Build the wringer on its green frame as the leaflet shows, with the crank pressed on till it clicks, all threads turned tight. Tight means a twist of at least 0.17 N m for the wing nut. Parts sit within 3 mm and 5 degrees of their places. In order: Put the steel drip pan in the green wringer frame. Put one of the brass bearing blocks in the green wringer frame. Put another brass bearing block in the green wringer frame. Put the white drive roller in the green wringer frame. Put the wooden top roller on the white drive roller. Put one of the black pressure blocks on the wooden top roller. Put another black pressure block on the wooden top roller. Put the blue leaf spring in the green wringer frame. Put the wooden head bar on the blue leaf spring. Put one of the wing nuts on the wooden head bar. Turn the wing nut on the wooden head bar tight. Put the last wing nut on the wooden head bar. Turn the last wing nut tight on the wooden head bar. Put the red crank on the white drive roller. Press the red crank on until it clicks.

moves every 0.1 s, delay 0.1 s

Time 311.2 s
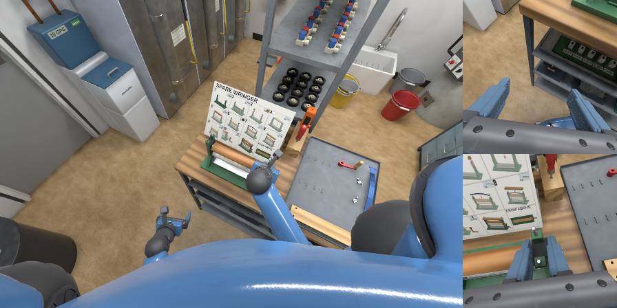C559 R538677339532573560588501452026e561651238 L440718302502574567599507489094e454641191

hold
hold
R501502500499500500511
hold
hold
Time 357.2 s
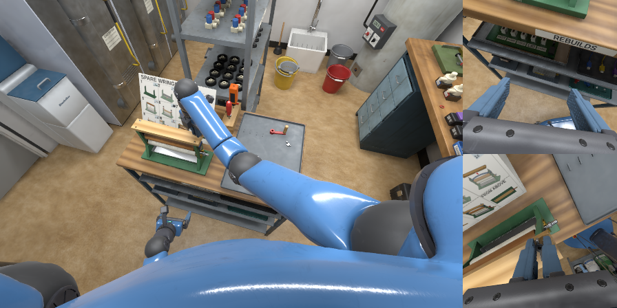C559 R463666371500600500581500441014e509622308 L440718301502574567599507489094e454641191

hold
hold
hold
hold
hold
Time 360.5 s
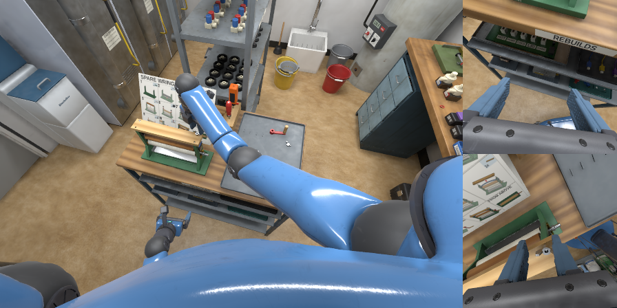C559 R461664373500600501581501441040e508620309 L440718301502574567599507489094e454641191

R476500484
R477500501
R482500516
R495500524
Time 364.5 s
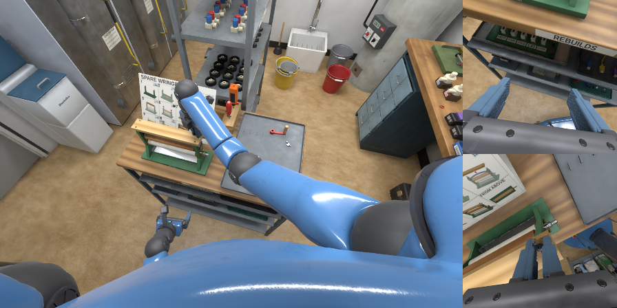C559 R463667371500600500581500441014e510622308 L440718301502574567599507489094e454641191

R500499500500537500500
R500499500500542500500
R500499500500540500500
R500499500500535500500
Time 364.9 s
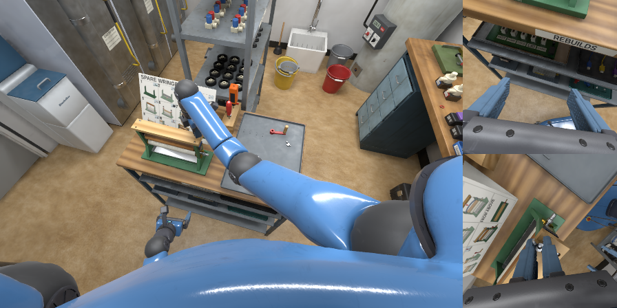C559 R463667371500600500543500410014e510622308 L440718301502574567599507489094e454641191

R500499500500528500500
R500499500500517500500
R500499500500508500500
hold
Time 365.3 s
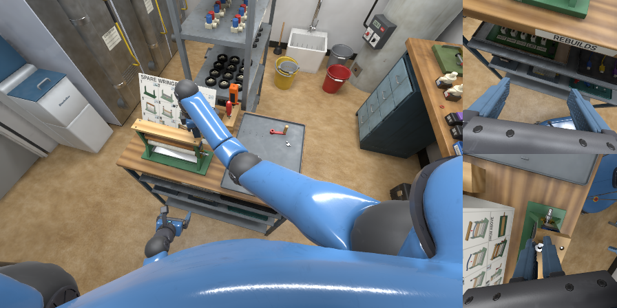C559 R463667371500600500513500401014e510622308 L440718301502574567599507489094e454641191

hold
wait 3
R501499499
hold
hold
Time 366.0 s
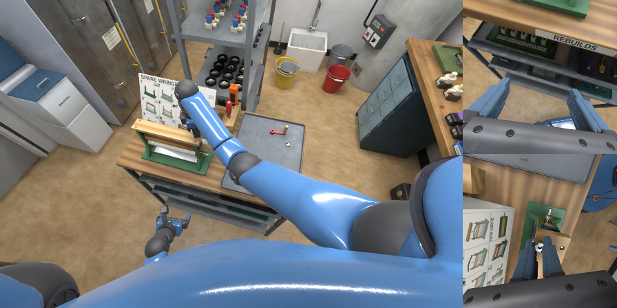C559 R463667371500600500512500401014e510622308 L440718301502574567599507489094e454641191

hold
R501499499500502500516
hold
hold
R500499500
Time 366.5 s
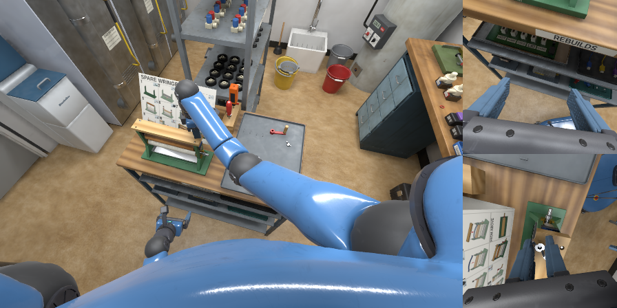C559 R463666371500600500511500401030e510622308 L440718301502574567599507489094e454641191

R500499500
hold
R500494500
R500483500
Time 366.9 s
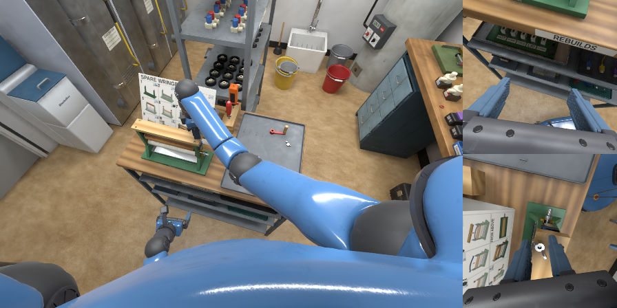C559 R463666371500600500511500401030e510622308 L440718301502574567599507489094e454641191

R505478500503501502500
R513481500508502506500
R527490498511504507500
R542500496510506506500
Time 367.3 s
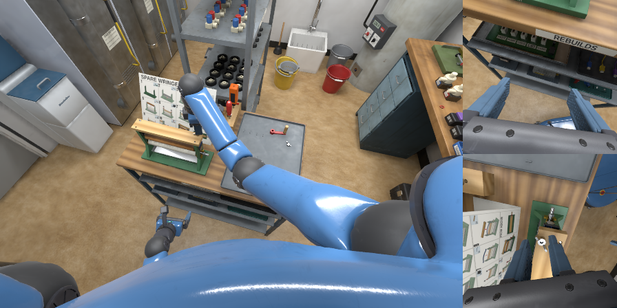C559 R469658371493599511507511401030e516629304 L440718301502574567599507489094e454641191

R551508495507508505500
R552512495506509504500
R552513496505509502500
R552513495504509501500
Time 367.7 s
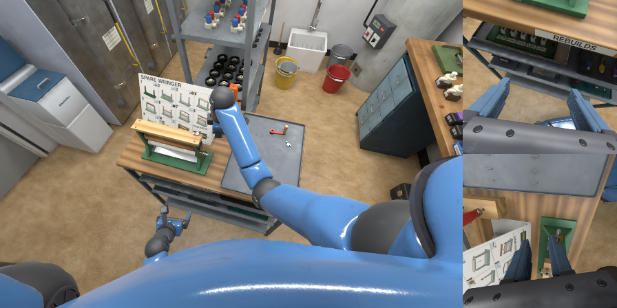C559 R491662369489597522493521402030e530641293 L440718301502574567599507489094e454641191

R551513494503509501500
R551513494502509500500
R552513494501510500500
R553513494501511500500
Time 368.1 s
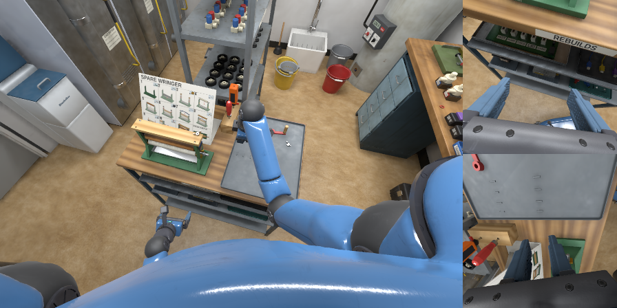C559 R512667367491596526481524405030e539646285 L440718301502574567599507489094e454641191

R553513494500512499500
R553513494500512499500
R552513494500512499500
R552512493499512499500
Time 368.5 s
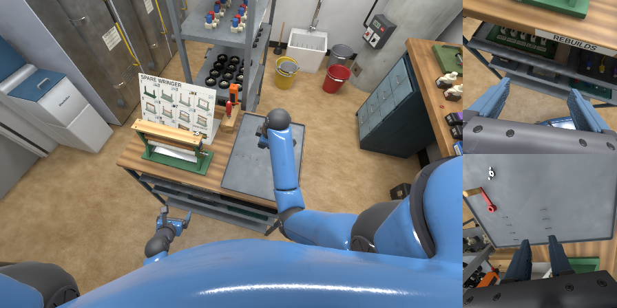C559 R538674364496596528462524411030e548650275 L440718301502574567599507489094e454641191

R552512493499513499500
R552513494498513499500
R552513493498513499500
R552513493498513499500
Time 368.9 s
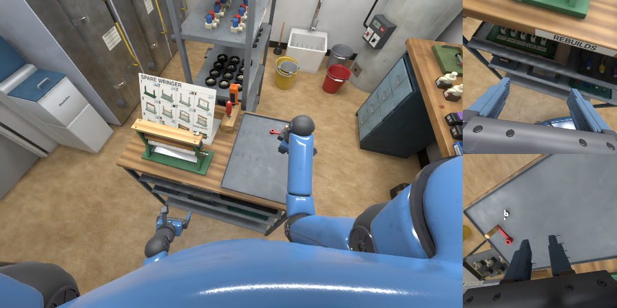C559 R562679361502597526445523420030e553651272 L440718301502574567599507489094e454641191

R553513493498513500500
R553512493498513500500
R552512493498513500500
R552512493497513500500
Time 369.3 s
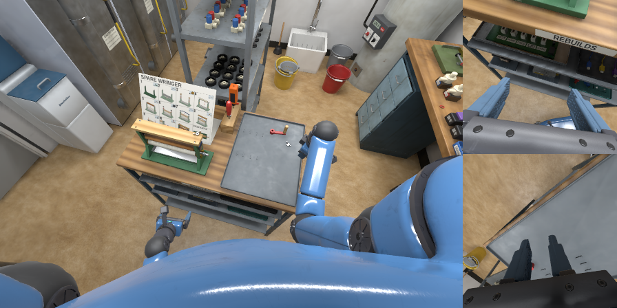C559 R582684358506597522432520430030e556651272 L440718301502574567599507489094e454641191

R552513492497513500500
R552513493497512500500
R551512493496511501500
R551512492495511502500
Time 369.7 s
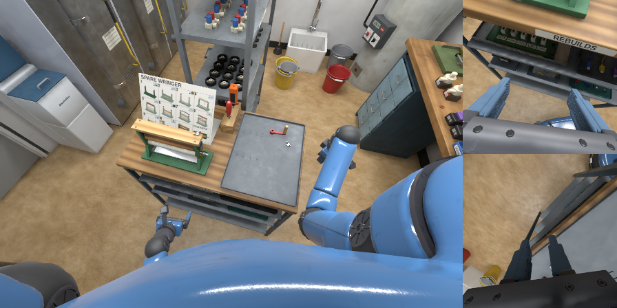C559 R608691354508599515418515445030e565648278 L440718301502574567599507489094e454641191

R551512492494511503500
R550512492493510504500
R544511492493509505500
R536509493494507505500
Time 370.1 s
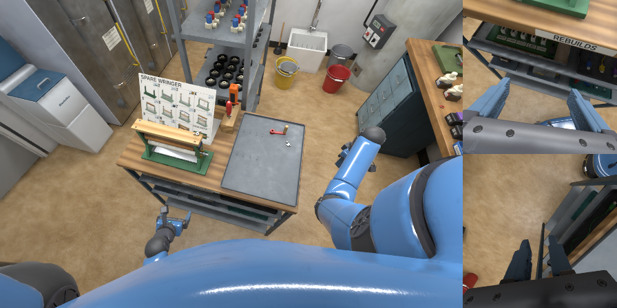C559 R628696351504600505411506456030e575644285 L440718301502574567599507489094e454641191

R524505496496504503500
R510501498
hold
hold
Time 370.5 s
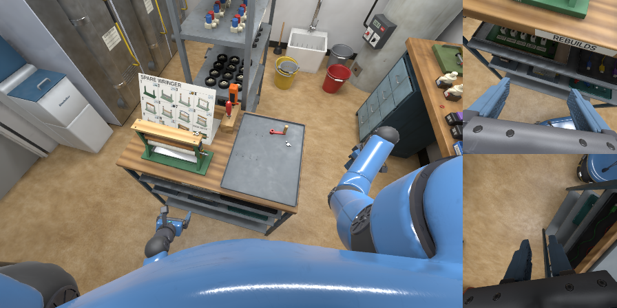C559 R636698350500600500408500460030e583638290 L440718301502574567599507489094e454641191

hold
hold
hold
R501501501
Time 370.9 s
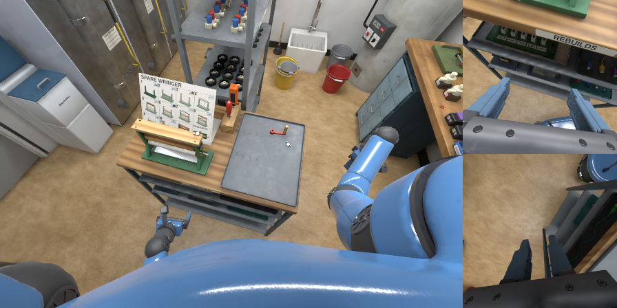C559 R636698350500600500408500460030e583639290 L440718301502574567599507489094e454641191

hold
R500500500
hold
hold
B502502503
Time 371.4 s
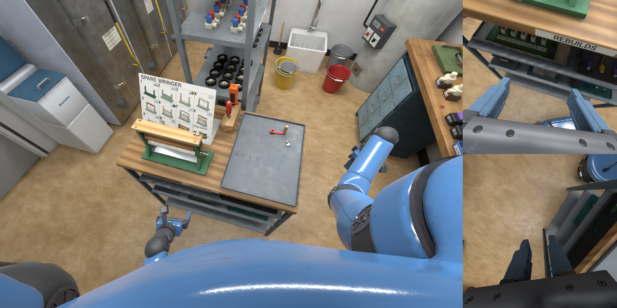C559 R637699350500600500408500460030e584638290 L440718301502574567599507489094e454641191

B508508510
B517516520
B525524529
B531530535
